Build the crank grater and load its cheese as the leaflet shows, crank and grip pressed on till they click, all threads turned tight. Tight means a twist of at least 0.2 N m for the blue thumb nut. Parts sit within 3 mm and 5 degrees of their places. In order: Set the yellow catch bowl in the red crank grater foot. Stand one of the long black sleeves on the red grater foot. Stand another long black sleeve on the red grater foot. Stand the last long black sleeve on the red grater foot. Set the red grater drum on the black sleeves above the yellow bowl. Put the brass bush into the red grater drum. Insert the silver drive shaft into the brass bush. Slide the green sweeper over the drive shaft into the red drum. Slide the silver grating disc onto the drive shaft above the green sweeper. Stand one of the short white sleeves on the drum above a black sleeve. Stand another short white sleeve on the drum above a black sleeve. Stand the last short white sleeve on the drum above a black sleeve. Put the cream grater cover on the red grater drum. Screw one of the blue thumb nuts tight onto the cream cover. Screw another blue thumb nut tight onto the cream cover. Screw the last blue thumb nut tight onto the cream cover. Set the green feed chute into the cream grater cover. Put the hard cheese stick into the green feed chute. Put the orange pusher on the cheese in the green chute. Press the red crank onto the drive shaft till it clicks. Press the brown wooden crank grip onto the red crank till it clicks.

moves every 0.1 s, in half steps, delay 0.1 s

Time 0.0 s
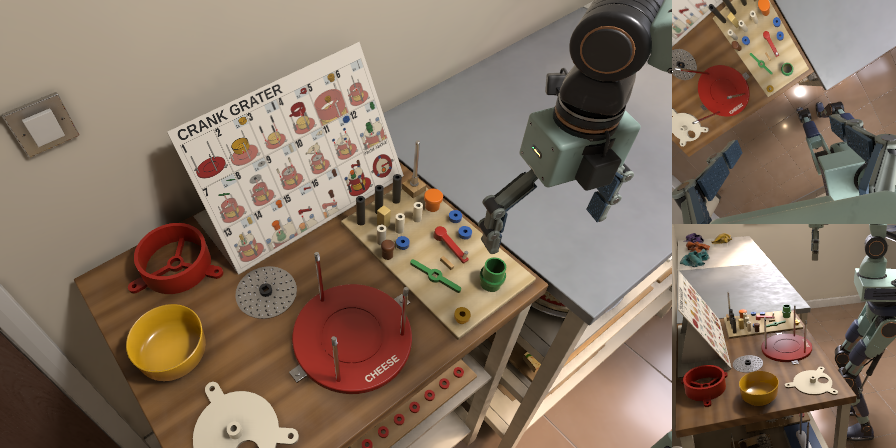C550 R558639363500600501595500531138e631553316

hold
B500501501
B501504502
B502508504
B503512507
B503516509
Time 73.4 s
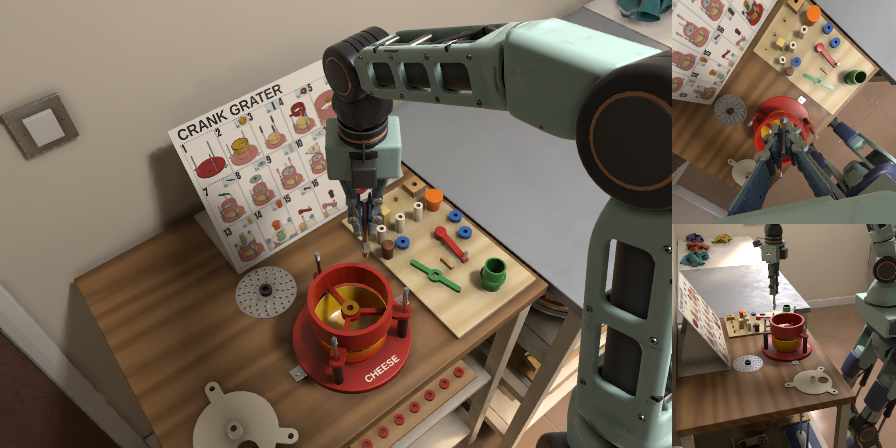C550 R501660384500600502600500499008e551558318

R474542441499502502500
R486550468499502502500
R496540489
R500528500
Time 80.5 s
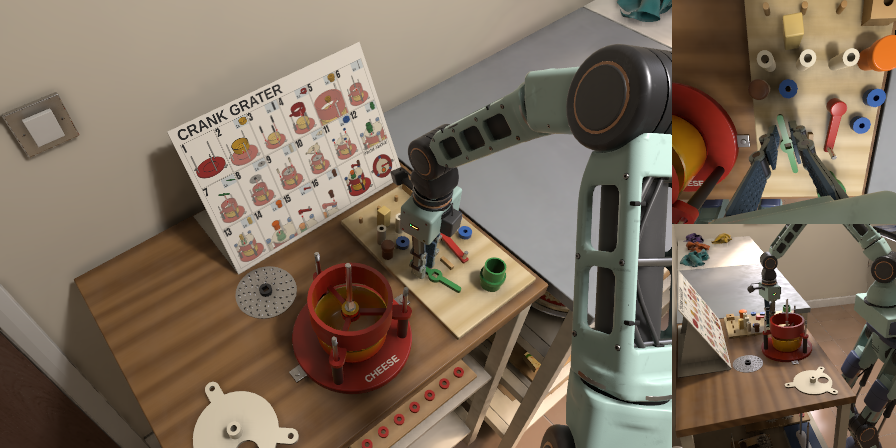C550 R530712404499600501563500577020e563580351

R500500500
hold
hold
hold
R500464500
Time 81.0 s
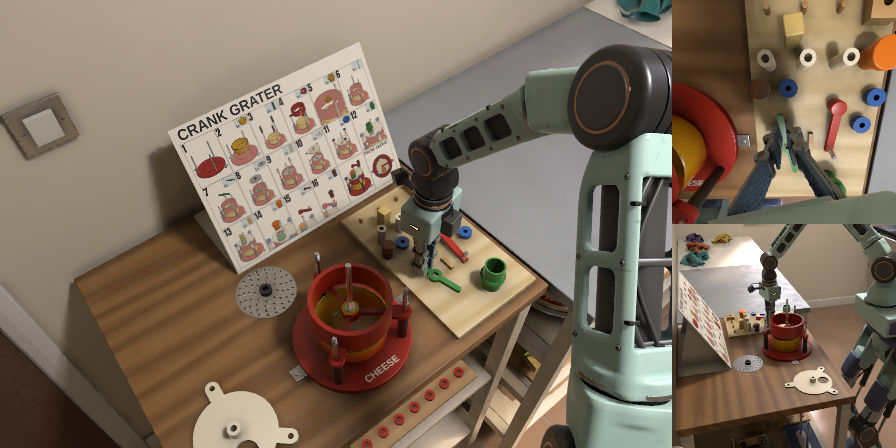C550 R530712404499600501563500577009e563579351

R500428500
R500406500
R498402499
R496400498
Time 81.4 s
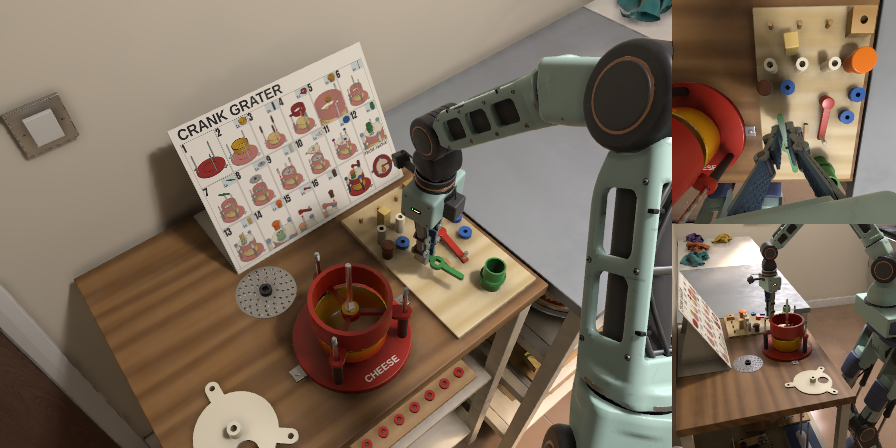C550 R530699404499600501563500577010e564573344

R492398494
R482418486500490500504e500474459
R475438478498478499500
R469454471498470499504
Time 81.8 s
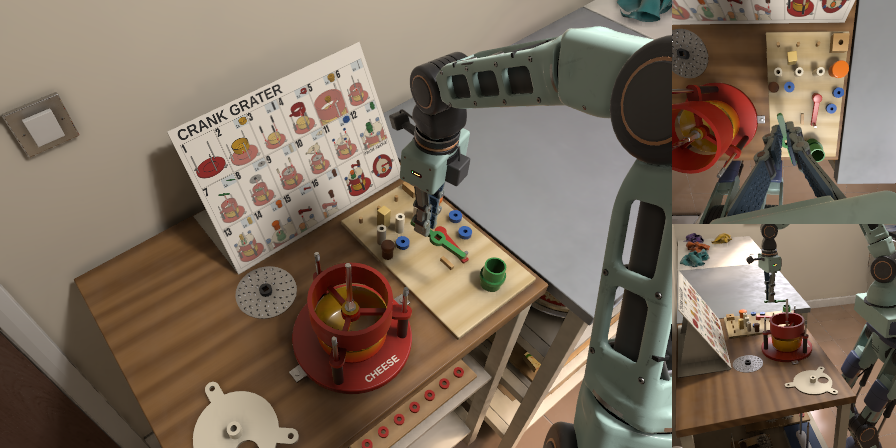C550 R528678402499600501561499579009e564566333

R464466467500466500500
R461472465500464500500
R458474462500464500500
R458474462498464499500
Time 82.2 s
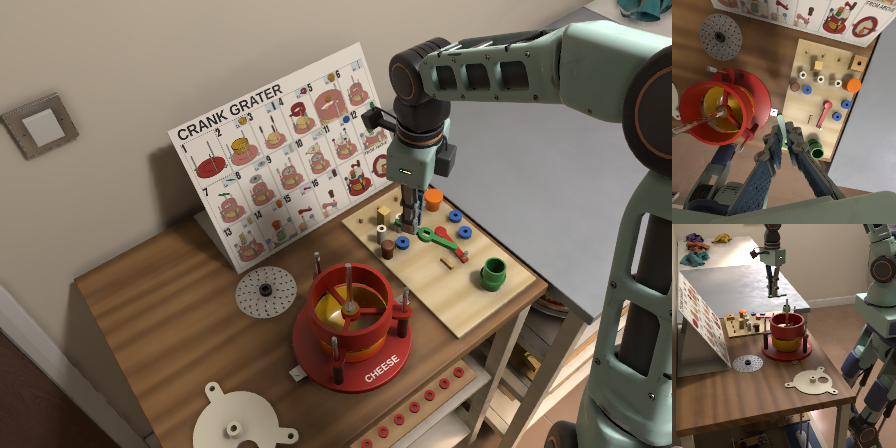C550 R520669396500600501540499592009e562562327

R456474461498464499500
R458474462499464502500
R458474462499464502500
R458474460500464500500
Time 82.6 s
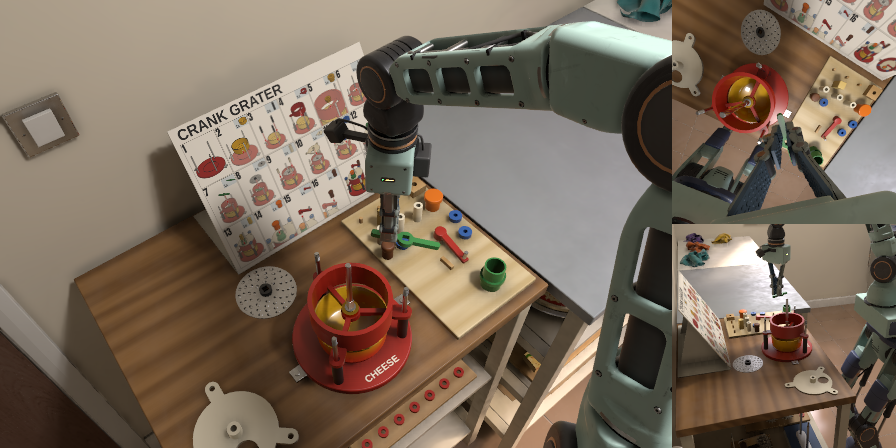C550 R511664387500600501513499599009e560559322

R458474462500464500500
R459474463498466499500
R458472462497464501500e497496492
R457476464499464502500
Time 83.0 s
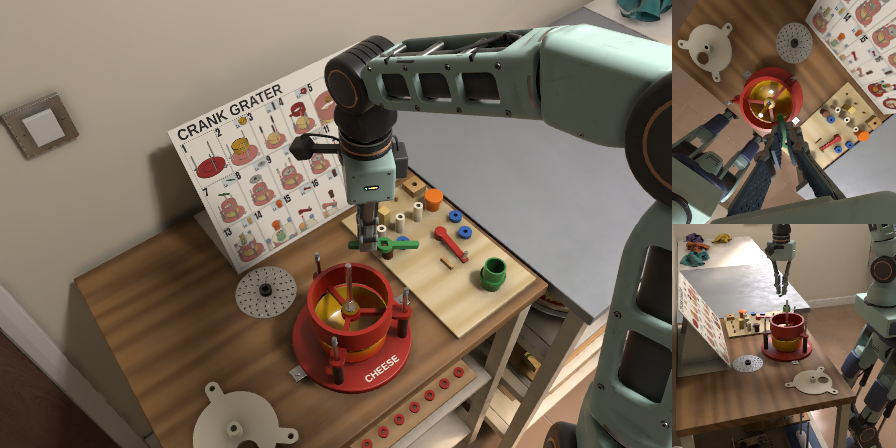C550 R503659380500600501490499599009e557558317

R461478465500464500500
R467486470500466500500
R474494475498470499500
R480506480498482499500
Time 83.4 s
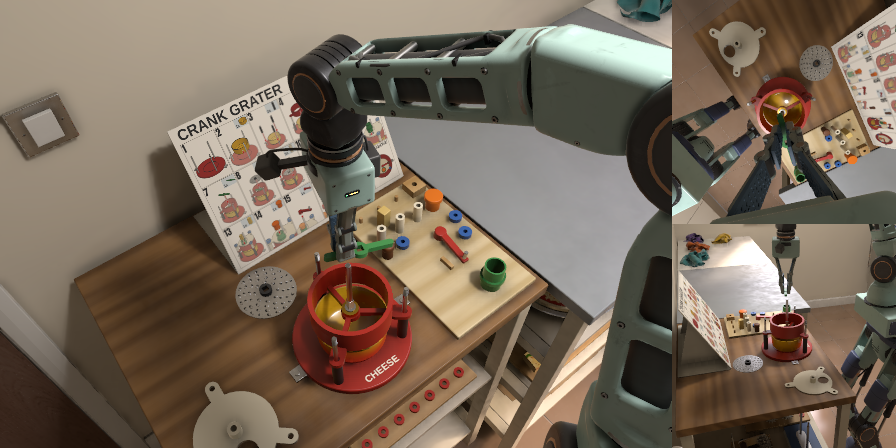C550 R493653371500600501460499592009e556557315

R483514484
R491516492
R497514497499500502500
hold
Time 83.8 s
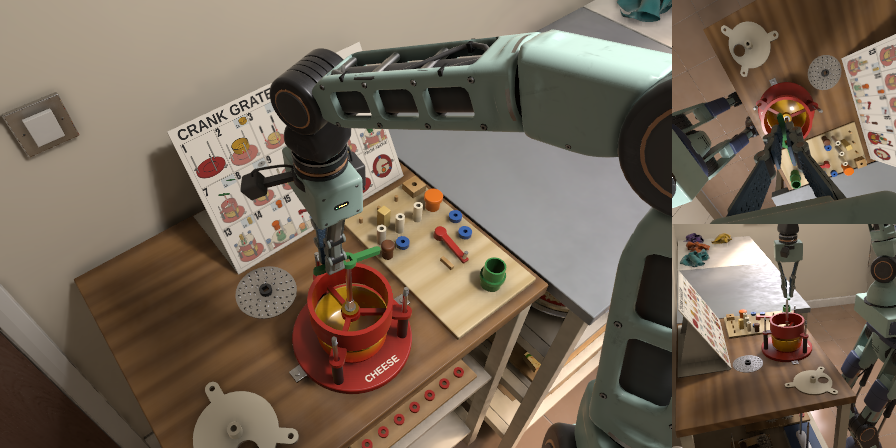C550 R490655368500600500453500588009e555557316

hold
hold
R497500501506500492500
R498502499509500484500
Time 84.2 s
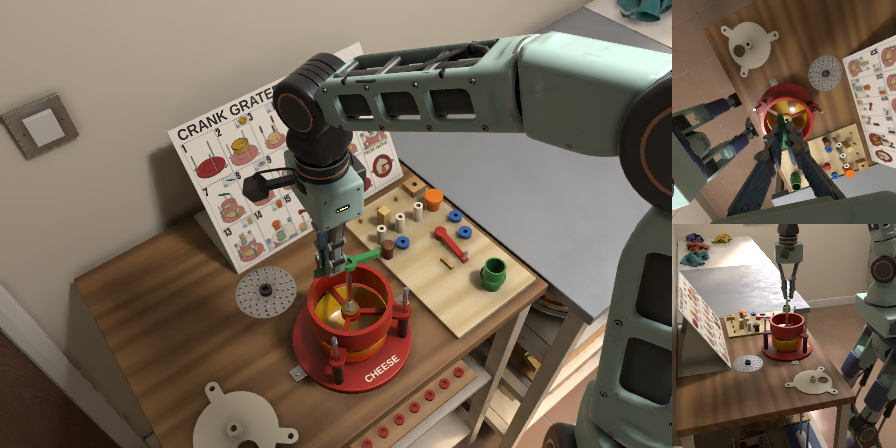C550 R490656368499600500453500588009e556557317

R496502498510500482500
R498502499509500484500
R498502499507500488500
R498502499505500493500
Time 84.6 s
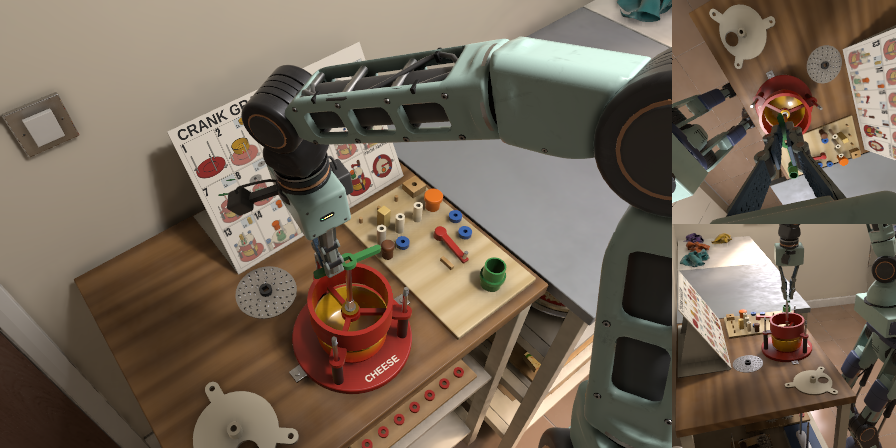C550 R489657367511599507453499588009e552558319

R500500500504500495500
hold
hold
hold
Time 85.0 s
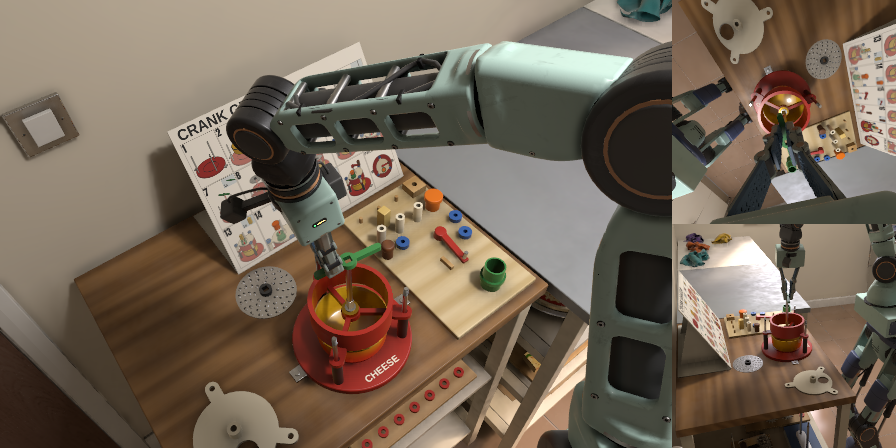C550 R489657367515598510453498588009e550559319

R501504498
R501508498
R500508500502500501500
R500506500
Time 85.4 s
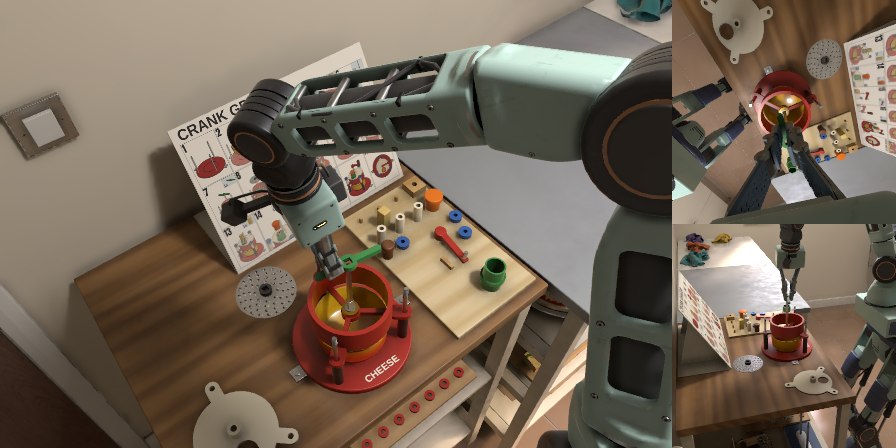C550 R489658367515598510453498588009e550559319

R500506500
R500508500
hold
R500502500
